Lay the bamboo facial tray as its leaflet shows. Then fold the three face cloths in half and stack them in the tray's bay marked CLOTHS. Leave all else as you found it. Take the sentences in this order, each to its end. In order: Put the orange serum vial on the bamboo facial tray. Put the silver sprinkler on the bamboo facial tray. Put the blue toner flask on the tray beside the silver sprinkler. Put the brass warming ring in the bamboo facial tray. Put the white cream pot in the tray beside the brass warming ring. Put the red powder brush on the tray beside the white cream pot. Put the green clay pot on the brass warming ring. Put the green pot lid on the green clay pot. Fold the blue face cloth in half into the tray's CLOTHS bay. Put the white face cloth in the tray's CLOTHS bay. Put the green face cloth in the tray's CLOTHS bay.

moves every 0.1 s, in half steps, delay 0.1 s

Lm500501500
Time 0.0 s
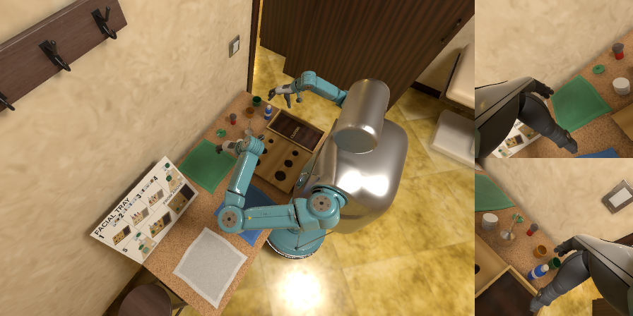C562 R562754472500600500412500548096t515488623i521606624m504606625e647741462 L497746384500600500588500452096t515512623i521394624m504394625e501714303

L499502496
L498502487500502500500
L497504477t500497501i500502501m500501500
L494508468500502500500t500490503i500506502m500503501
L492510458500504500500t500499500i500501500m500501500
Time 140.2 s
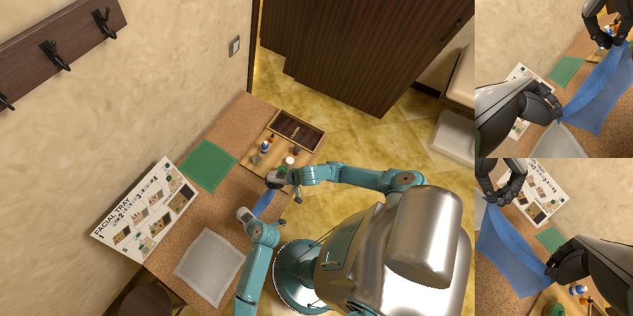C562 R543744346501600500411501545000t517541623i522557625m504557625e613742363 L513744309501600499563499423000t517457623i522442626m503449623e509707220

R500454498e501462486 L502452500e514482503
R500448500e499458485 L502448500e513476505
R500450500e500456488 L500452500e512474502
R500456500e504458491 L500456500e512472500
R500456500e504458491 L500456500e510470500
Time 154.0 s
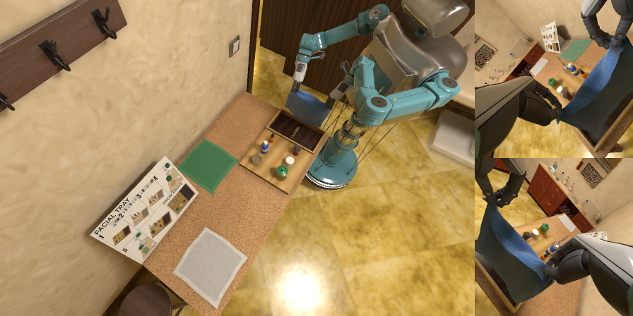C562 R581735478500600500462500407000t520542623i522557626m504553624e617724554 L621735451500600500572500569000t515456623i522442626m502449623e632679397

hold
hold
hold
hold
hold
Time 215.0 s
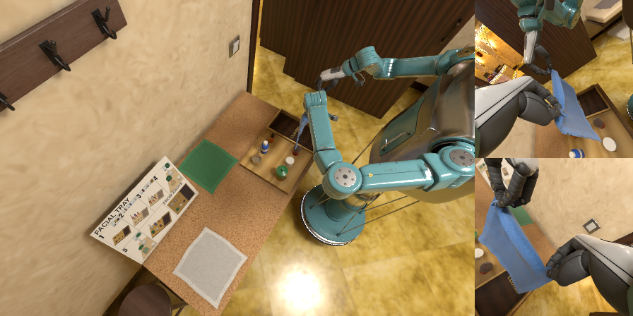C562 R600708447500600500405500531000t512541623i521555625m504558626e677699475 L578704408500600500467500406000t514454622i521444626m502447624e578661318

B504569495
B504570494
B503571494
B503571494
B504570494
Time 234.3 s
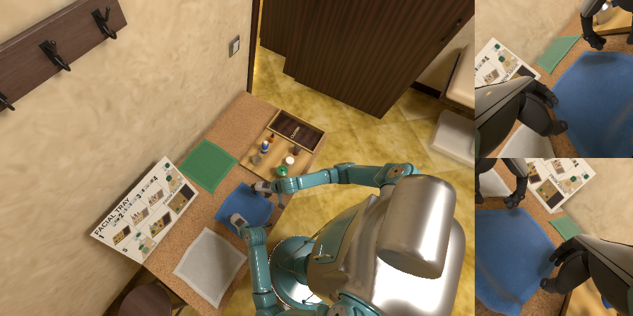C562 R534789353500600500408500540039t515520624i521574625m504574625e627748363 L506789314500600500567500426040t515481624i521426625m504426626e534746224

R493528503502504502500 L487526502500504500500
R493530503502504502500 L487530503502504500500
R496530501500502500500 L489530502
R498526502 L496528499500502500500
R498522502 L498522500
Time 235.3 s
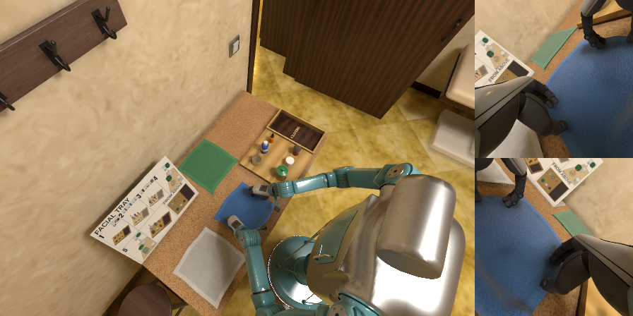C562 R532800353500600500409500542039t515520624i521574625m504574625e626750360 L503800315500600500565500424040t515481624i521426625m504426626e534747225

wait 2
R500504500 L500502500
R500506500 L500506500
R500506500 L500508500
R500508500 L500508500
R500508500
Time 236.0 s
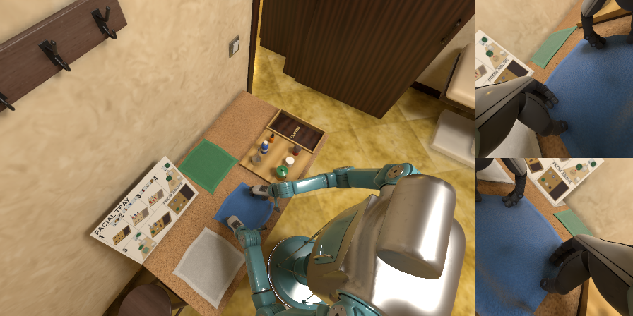C562 R532801353500600500409499542039t515520624i521574625m504574625e626750360 L503801315500600500565500424040t515481624i521426625m504426625e535747225

R500508500t501499500
Rm501501501
hold
L502508500t501499500
Rt501500501
Ri500501501m500502501 Li501499501m500499500
hold
Ri500502501
Rt501499500i500502500 Li501498500
Rt501501500i500499500m500501500 Lt501497500i500501500m500502500
Rt501506499i500495499m500498499 Lt501491499i500507499
Rt501511498i500492498m500496499 L500506500t502482497i499513498m500505499
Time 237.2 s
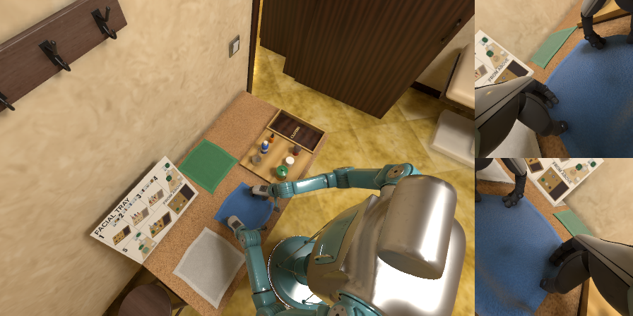C562 R532801353499600500409499542039t515520625i521573626m504574625e626750360 L503801315499600500565501424040t515481624i521426626m504426625e535747225

R502506500t501517497i500489498m500495499 Lt503473493i499519495m500508498
R502506500t502520495i499488497m500494498 Lt503473491i499519494m500510497
Rt503528490i499483495m500490497 L502506498t502482494i500514496m500509498
R502506500t502521493i499486496m500490498 Lt500497500i500505500m500505500
R502506498t501508498i500493499m500494500 L502504498t499503502i500502501m500501501
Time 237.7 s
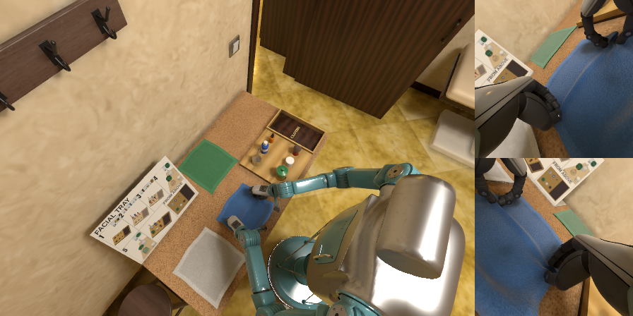C562 R532802354499600500409499542004t517542619i520559622m504566623e626750360 L503802315500600500565500424003t517457619i520442623m504436623e535747225

Rt500499502i500497500m500498501 L502506498t499504502m500500501
R502506500t499496502i500498500m500499501 Lt499505502i501501500m500501501
R502508500t499494503i500500501 L502508498t499506503i501499501
Rt499494503 Lt499506502m500500501
Rt500494502i501502501m500500501 L502508498i500498501m500499501
Rt500494502i501504501m500501501 L502508498498500498500t499506501i500496501m500498501
R502510498t499490502i501507502m500503501 Lt499508502i500493502m500497501
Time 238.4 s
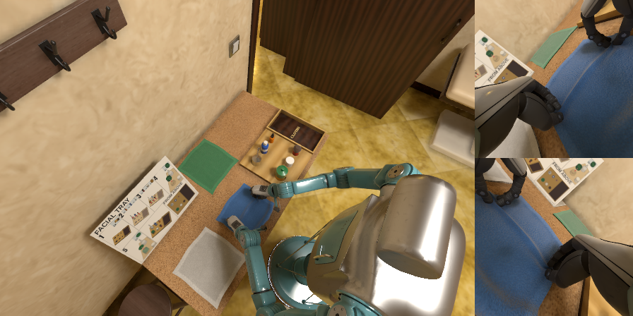C562 R532802354499600500409499542007t516538622i521558623m504562624e626750360 L503801315500600501565501424008t516464622i521443624m504437624e535747225

Rt499489502i500509502m500505501 Lt500509502i500491502m500496501
R504508499t499489502 L502506498t500509502i500491502m500496501
Rt499488502i500509502m500506502 Lt500510502i501490502m500495502
Rt500488502i500509502m500505502 L500508500t500510502i501491502
Rt500488502i500509502m500505502 Lt500510501i501491501m500495501
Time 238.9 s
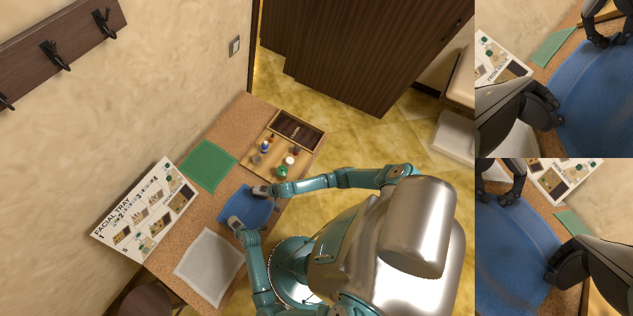C562 R532801353499600500409499542018t515531623i521563625m504565624e626750360 L503801315500600500565500424018t515469624i521437625m504435625e535747225

Rt500495502i500504502m500501502 L500508500t500504501i500496501m500499501
Rt500504500i500498500m500499500
R500508500t501513497i500492498m500497499 L500506500t500496500i500502500
Rt502520494i500488496m500494498 Lt501486497i500508498m500503499
Rt502521493i500488496m500494498 Lt502477492i499515495m500507497
R502506500t503522490i500485494m500492497 Lt504466484i499522491m500511495
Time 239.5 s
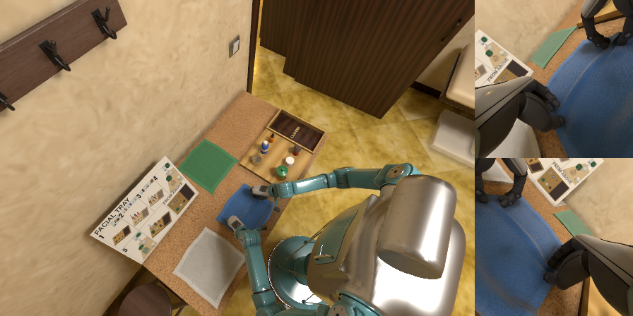C562 R532802353499600500409499542004t516541621i521558624m504562624e626750359 L503801315500600500565500424014t515466623i521438624m504436625e535747225

Rt502517493i499488496 Lt503476488i499517493
R504506501t501514494i499489496 Lt502483493i500513495m500505499
R502508498t501511496i499490497m500497500 L500506498t502487495i500512496
Rt501507498i500492498m500498501 Lt501490496i500510497m500502501
Rt500503500i500495499m500500501 Lt500494498i499508498m500501501
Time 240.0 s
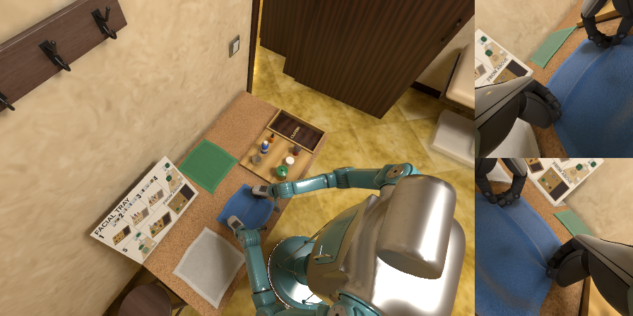C562 R532802353499600500409499542001t516543621i521558624m504558623e626750359 L503802315500600500565500424000t517456621i521442624m504443622e535747225

Rt500501501i500497500 L502508498t500498500i499505499m500499501
Rt500501500i500497499 Lt500499500m500499501
Lt500499500i500504499
Rt500504498i500495498m500498500 Lt500496499i500506498m500500501
Rt502516493i499487495m501495498 Lt502485494i499513495m501504499
R502508500t504527486i499479491m501490497 Lt503473486i498521491m501508497
Rt504530484i499477490m501490496 L502508498t504472484i498523489m501509496
Ri500477489 Lt503472484
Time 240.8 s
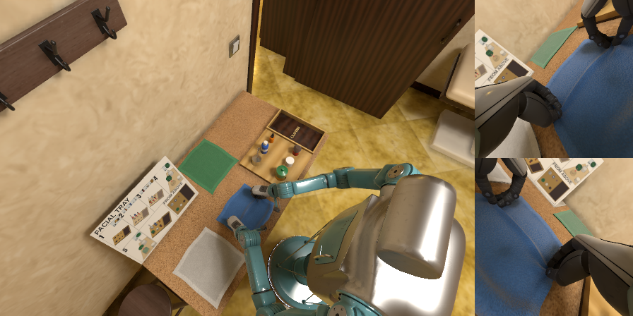C562 R532802353499600500409499542000t515542622i518557624m504556624e626750359 L503801315500600501565501424000t518456622i525443625m505446623e535747225

Rt505531483m500490495 Lt502472484i495523489m500508497
Ri501476488m500489495 L502508498t503471484
hold
Rt505531482 Lt504471483i498525488m500508496
L500508498t504471483i498526488m501509496
hold
Lt504470483i498526487
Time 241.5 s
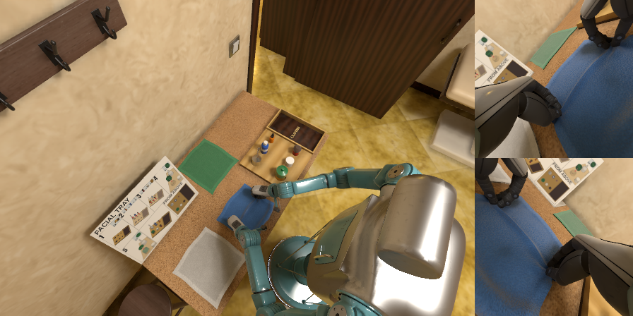C562 R532801353499600500409499542000t515543622i519557625m504556624e626750359 L503801315500600501565501424000t516455622i521444625m505447623e535747225

Lt504469482i498526487m500509496
R504508501 L501508496
R504504501 L500504498
R504498501499502496500 L500500498498498500500m501509495
R502490500i500475488 L501492496
R502482500 L501484496498500500500
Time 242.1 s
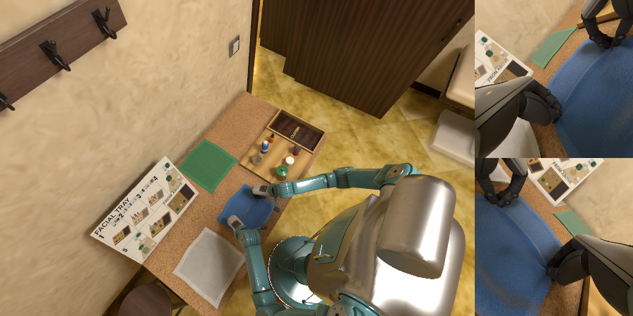C562 R533801353501600500410501543000t515543622i519557625m504555624e626750360 L503801315500600500566500424000t516455622i521444625m504448623e535747225

R500472502 L498476500
R500468502t504532482m501491496 L498468502
R500464502 L498462500
R500460500 L498460498
R500458500i498475488 L500458500
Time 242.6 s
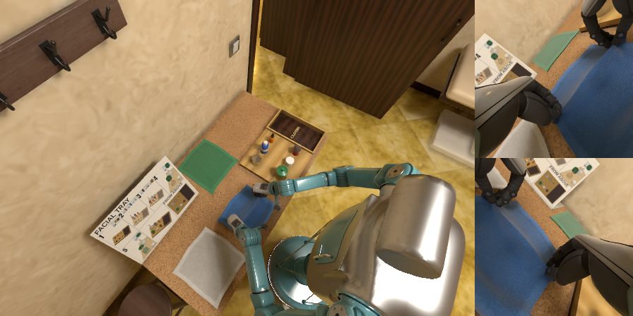C562 R533793354501600500410501543000t517543622i521557625m504554624e625749361 L503793315500600499565499424000t516455622i521444625m504448623e533745224

R500458500m500491495 L502458500500498500500
R502458500500498500500t504533481 L504458499
R502458500i498474487m501490495 L505458497500498500500
R502458500500498498500 L505458497
R502458498500496498500 L505458497498498500500
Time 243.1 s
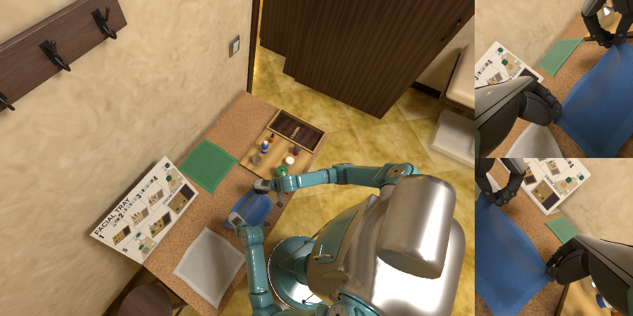C562 R533781354501600500409500542000t517543623i521557625m504552623e624747364 L504781314500600500566500425000t516455622i521444625m504448623e530744224

R502458498 L505458497498496500500
R502458498500498500500e491488514 L505458497
R502462500500498500500 L505462497500498500500
R502468500 L505468497
R502474500500498500500 L505474497
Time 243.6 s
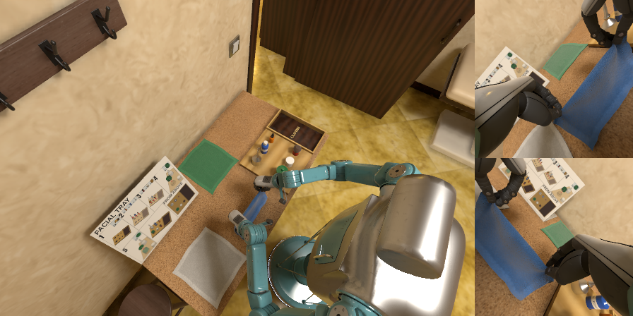C562 R534770353501600500408501540000t517543623i521557625m505552623e621745367 L505770313500600499568499427000t516455622i521444625m504448623e528742226

R500478500 L502478498500498500500
R500484500 L502484498
R500488498 L502488500i498526487
hold
R500498500 L500498500
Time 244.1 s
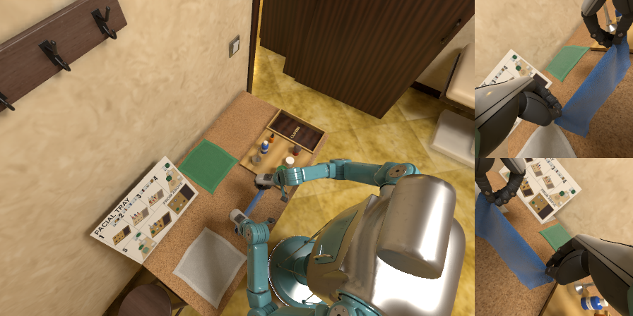C562 R534766353501600500408500539000t517543623i521557625m505552623e620744367 L506766313500600499569500428000t516455622i521444626m504448623e527741227

hold
hold
hold
hold
hold
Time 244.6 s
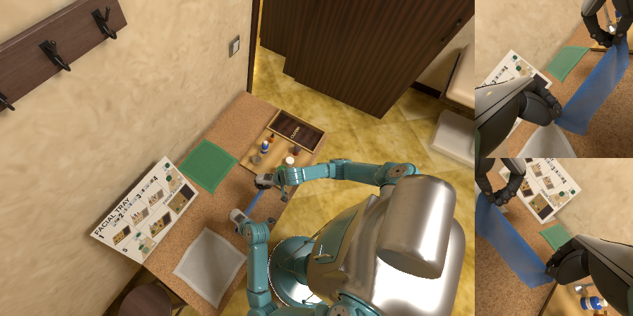C562 R534766353501600500408501539000t517543623i521557625m505552623e620744367 L506766313500600499569500427000t516455622i521444626m504448623e527741227

hold
hold
hold
hold
hold
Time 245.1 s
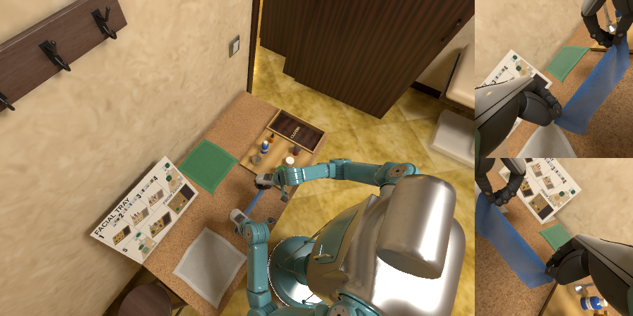C562 R534766353501600500408501539000t517543623i521557625m505552623e620744367 L506766313500600499569500427000t516455622i521444626m504448623e527741227

hold
hold
hold
hold
hold
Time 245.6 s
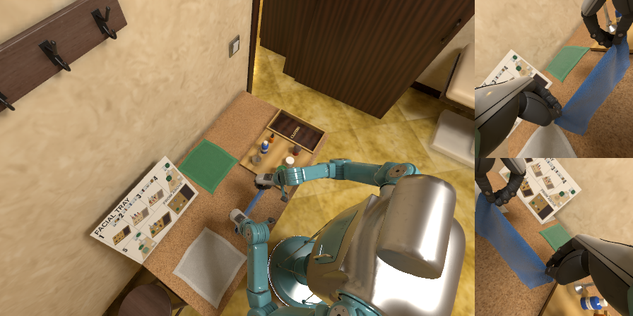C562 R534766353501600500408501539000t517543623i521557625m505552623e620744367 L506766313500600499569500427000t516455622i521444626m504448623e527741227

hold
hold
hold
hold
hold
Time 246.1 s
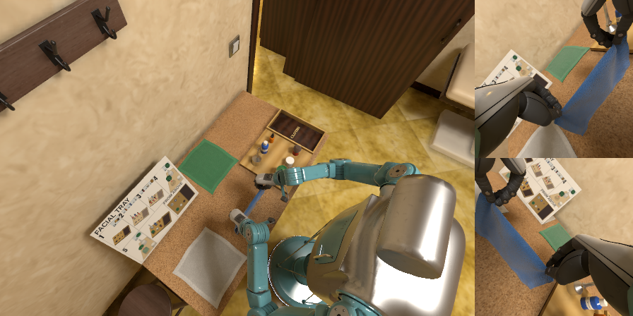C562 R534766353501600500408501539000t517543623i521557625m505552623e620744367 L506766313500600499569500427000t516455622i521444626m504448623e527741227

hold
hold
hold
hold
hold
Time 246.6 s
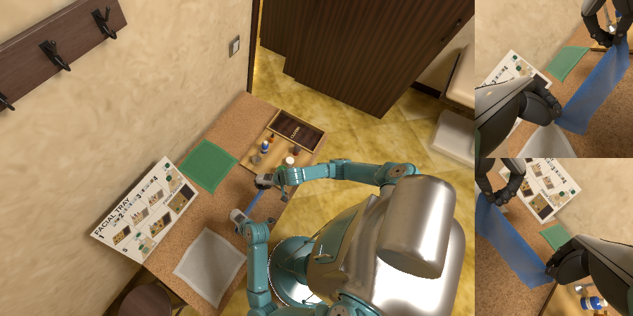C562 R534766353501600500408501539000t517543623i521557625m505552623e620744367 L506766313500600499569500427000t516455622i521444626m504448623e527741227

hold
hold
hold
hold
hold
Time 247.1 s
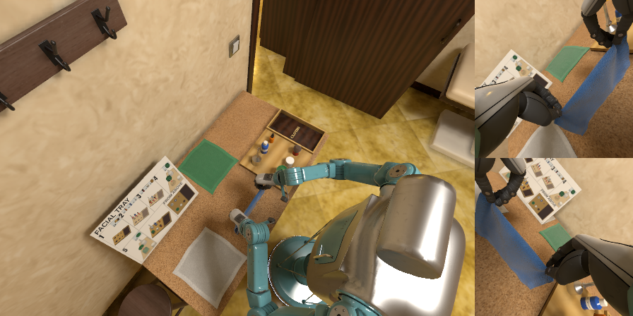C562 R534766353501600500408501539000t517543623i521557625m505552623e620744367 L506766313500600499569500427000t516455622i521444626m504448623e527741227

hold
R500494500500498500500 L500492500
R500484500 L500484500
R500476500500498502500 L500476500502500500500
R500468500 L500470500e487488503
R500460500 L500460500
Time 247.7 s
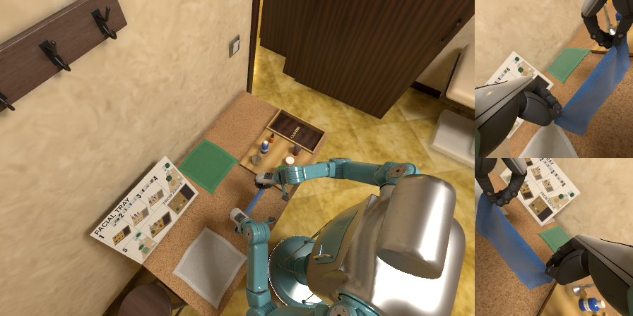C562 R534761353500600500407500538000t517543623i521557625m505552623e619743368 L506761313500600500569500427000t516455622i521444626m504448623e526740227

R498452500 L500452500
R500444500 L500442500
R500436500 L502436500
R498432500 L502434502
R498434500 L500436502
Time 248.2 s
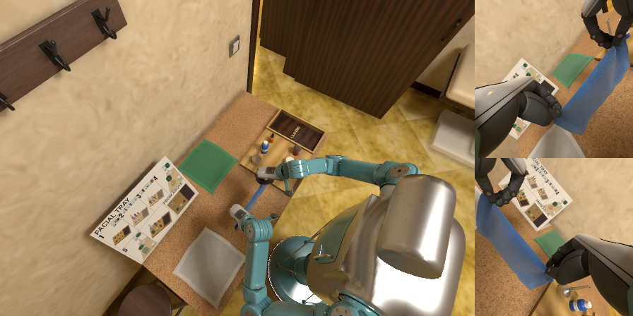C562 R534747353500600500407500538000t517543623i521557625m505552623e613739369 L506747313500600500569500427000t516455622i521444626m504448623e522736231

R500440500 L500440500
R500448500 L502448500
R500458500 L502456500
R498464500 L500464500498498500500e479472512
R498474500e485478511 L498474500e477470503
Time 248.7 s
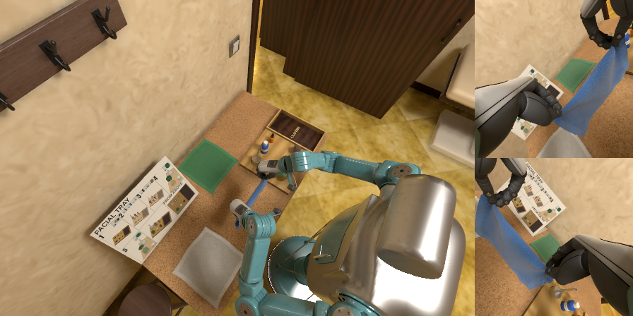C562 R533732353500600500407500538000t517543623i521557625m505552623e604732371 L507732313500600500569500428000t516455622i521444626m504448623e516728239

R500482500e492478517 L500482500e484478499
R500490500 Le492488498
R500496500498498500500
L498500500
R500500500500500500500
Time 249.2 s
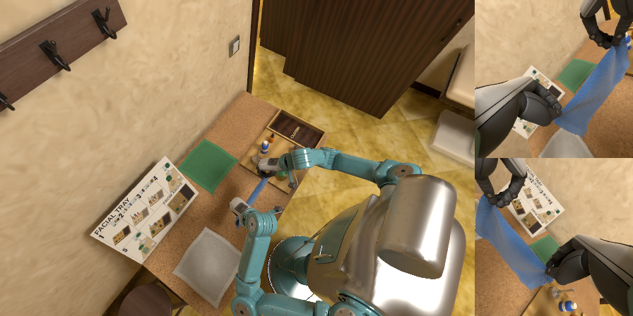C562 R533730353500600499407500537000t517543623i521557625m505552623e603729373 L507730313500600500569500428000t516455622i521444626m504448623e514725239

hold
hold
hold
B500498500
B500492501
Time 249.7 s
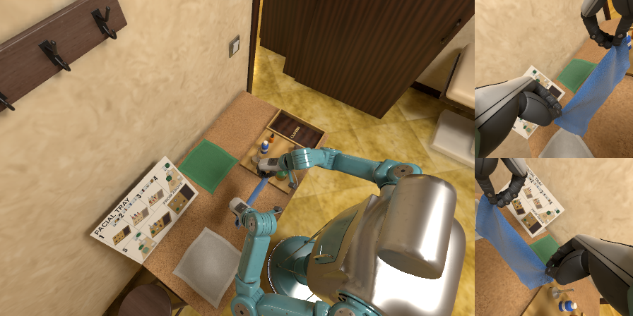C562 R533730353500600500407500538000t517543623i521557625m505552623e603729373 L506730313500600500569500428000t516455622i521444626m504448623e514725239

L502500502 B499486501
B499479502
B499472502
B499466503
B499461503
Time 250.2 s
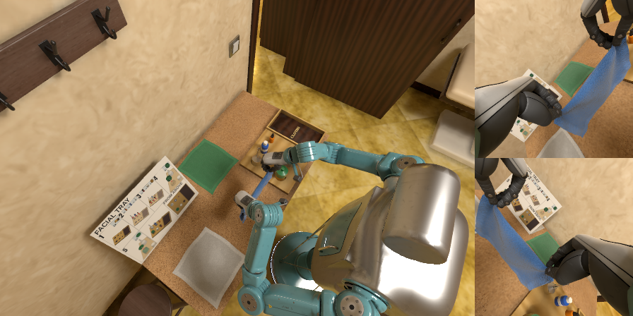C562 R540730363500600500407500537000t517543623i521557625m505552623e610729383 L514730323500600500570500429000t516455622i521444626m504448623e522725248

B499455504
B498450504
B498446504
B498442505
B498438506
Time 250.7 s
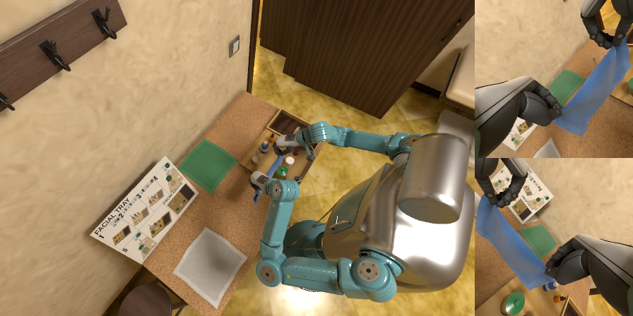C562 R556730384500600500406500535000t517543623i521557625m505552623e624729406 L530730344500600500571500430000t516455622i521444626m504448623e539725270

B498435506
B498432505
B498430505
B498430506
B498429506
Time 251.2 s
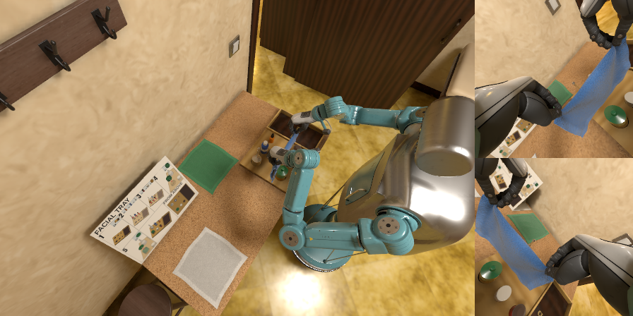C562 R573730411500600500406500533000t517543623i521557625m505552623e640729431 L548730371500600500572500431000t516455622i521444626m504448623e556725293

B497429506
B497430506
B498431506
B498433505
B498436505
